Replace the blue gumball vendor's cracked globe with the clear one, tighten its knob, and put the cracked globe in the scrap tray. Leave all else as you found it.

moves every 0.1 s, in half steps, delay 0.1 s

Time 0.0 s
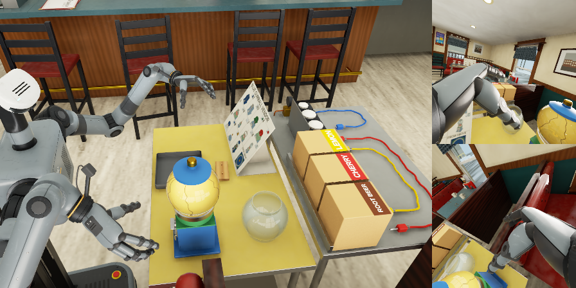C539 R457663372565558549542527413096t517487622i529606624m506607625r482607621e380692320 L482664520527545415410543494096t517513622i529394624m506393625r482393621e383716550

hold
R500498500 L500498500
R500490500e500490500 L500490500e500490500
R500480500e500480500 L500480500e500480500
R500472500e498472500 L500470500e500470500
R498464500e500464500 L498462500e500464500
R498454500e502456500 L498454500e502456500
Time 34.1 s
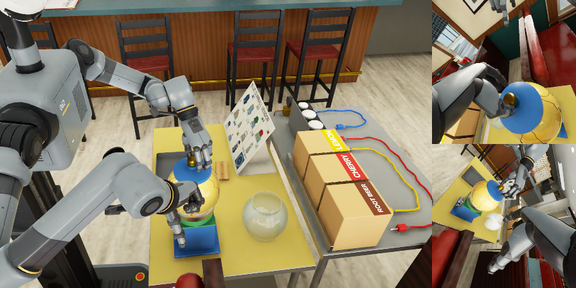C539 R486652369533594493520501598071t517487622i529605624m506544575r487540567e392643323 L485669438501600500443500582049t517489623i526423624m506422624r487460567e436657532

L492500487t502490500
L492500485t502489499
L494498483t502489499
L498498482t502489499
L504498482t501489499
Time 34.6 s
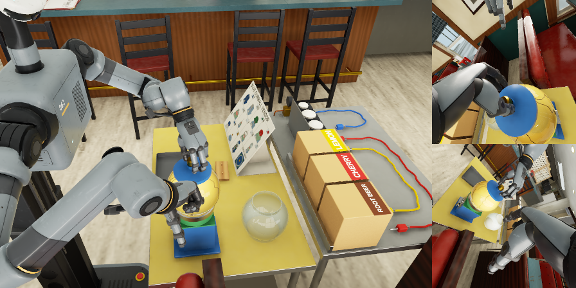C539 R486652369533594493520501598071t517487622i529605624m506544575r487540567e392643323 L482669436500600500443500582046t518486624i526423624m506422624r487460567e436658530

L506500485t499490499
L508500487
L509500491t496496499
R502500502 L511500493t496499500
L511500495t496502500
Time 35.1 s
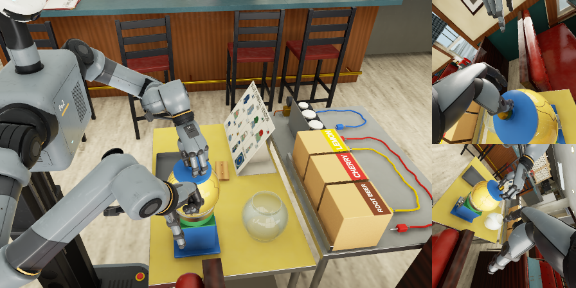C539 R486652368533594493520500598071t517487622i529605624m506544575r487540567e392643323 L483669431500600500443500582036t520476623i526423624m506422624r487460567e438658527

R502500502 L513500496t496503500
L514500498t495504500
L516500500t495505500
L518500502500498500500t495506500
L517502506t495507500
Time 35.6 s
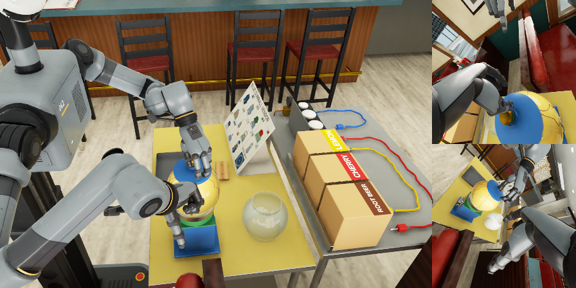C539 R486652368533594493520500598071t517487622i529605624m506544575r487540567e392643323 L485669429500600500443500582038t518478623i526423624m506422624r487460567e439657526

L515502510t495507500
L515502512t495508500
L512502514t495510500
L510502517t496511501
L508502519t497512501
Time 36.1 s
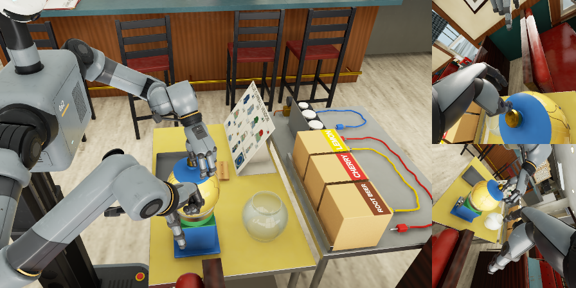C539 R486652368533594493520500598071t517487622i529605624m506544575r487540567e392643323 L488669430500600500442500582039t516478623i526423624m506422624r487460567e440656525

L505502521t498513501
L501502520t499514501
R496498503 L496504518t500514500
L492504517t501514500
L488504515t503513500
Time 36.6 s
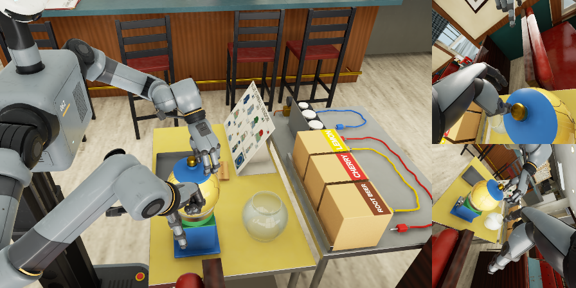C539 R487652368533594493520500598071t517487622i529605624m506544575r487540567e392643323 L491668433501600500442500582042t512482623i526423624m506422624r487460567e439656527

L486502512t505510500
L487500508t506505501
L489500507t506499501
L491500505t505495501
L489500505t504492500
